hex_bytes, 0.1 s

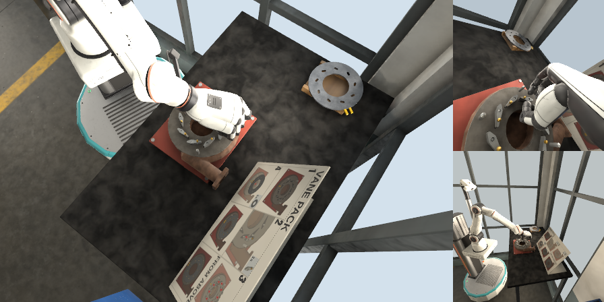R -3 833 368, 7 100 -1, 100 -7 -5, 9, tips 24 45 154, 25 89 157, 8 62 105, -14 57 94, -30 55 85. Base. Camera 881, 0 95 32, 100 0 0

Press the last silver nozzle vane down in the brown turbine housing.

8027FF80A800800800EF0800800800800800800800800800800800800800800800800800800
